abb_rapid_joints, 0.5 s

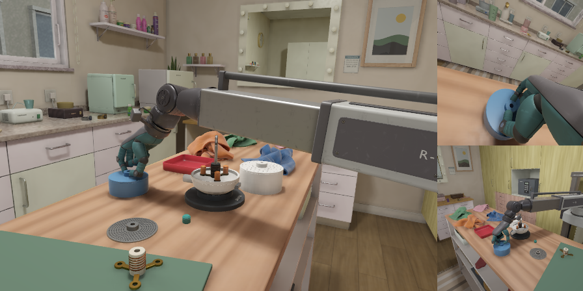R joints 13 94 223 10 -58 9, 851 -128 41, 4 26 -97, 95 -32 -5, 3, tips 18 30 104, 18 64 105, 7 32 70, -8 29 64, -17 31 56. Torso joints 554. Base. Camera 368 434 284, 39 -90 -22, -92 -40 3
MoveAbsJ [13.0,94.2,222.6,9.8,-58.4,8.8], vmax, fine, tool0;
g_MoveTo 2.8;
Set_thumb [17.7,30.5,104.3];
Set_index [18.2,64.2,104.6];
Set_middle [6.6,32.5,69.7];
Set_ring [-8.0,28.8,64.2];
Set_little [-16.9,31.2,56.3];
Set_torso [554.4];
Set_base [0.0,0.0,0.0];

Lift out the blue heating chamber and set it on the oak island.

g_MoveTo 4.3;
Set_thumb [17.8,29.5,104.3];
Set_index [18.2,65.3,104.7];
Set_middle [6.6,32.6,69.8];
Set_ring [-8.9,28.8,64.2];
Set_little [-15.9,31.2,56.4];
Set_base [-0.1,0.1,0.0];
